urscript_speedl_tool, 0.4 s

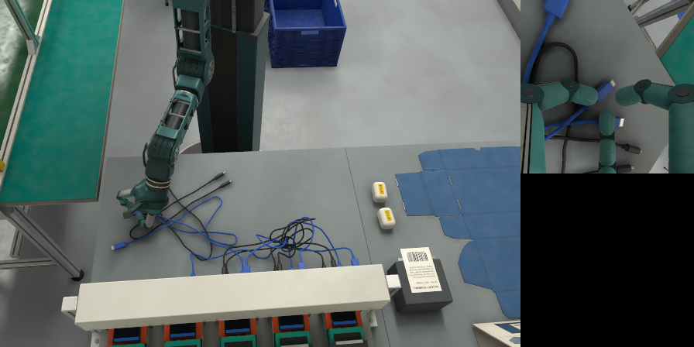R -301 1066 528, -53 85 4, -32 -24 92, 23, tips 0 -21 136, 16 9 136, -17 10 136. Base. Camera 1086, 4 85 52, 100 -4 0

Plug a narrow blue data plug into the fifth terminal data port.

speedl(in_tool([-0.020, -0.018, 0.022, -0.02, -0.02, -0.04]), a=5)
rq_move(223)
set_thumb([0.000, 0.003, -0.002])
set_index([-0.008, -0.004, -0.003])
set_middle([0.007, -0.004, -0.003])
set_base([0.000, 0.000, 0.000])
